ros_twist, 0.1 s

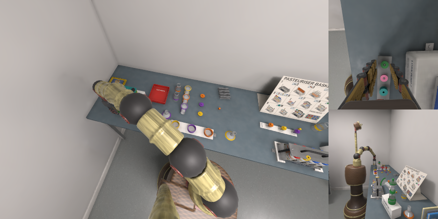R 347 704 52, 0 0 -100, 100 6 0, 36. Base. Camera 37 221 891, 45 14 -88, 30 -95 1

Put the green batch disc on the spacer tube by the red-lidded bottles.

twist: {linear: {x: 0.010, y: 0.001, z: -0.027}, angular: {x: 0.00, y: 0.00, z: 0.00}}
gripper: {position: 0.036}
cmd_vel: {linear: {x: 0.000, y: 0.000}, angular: {z: 0.00}}
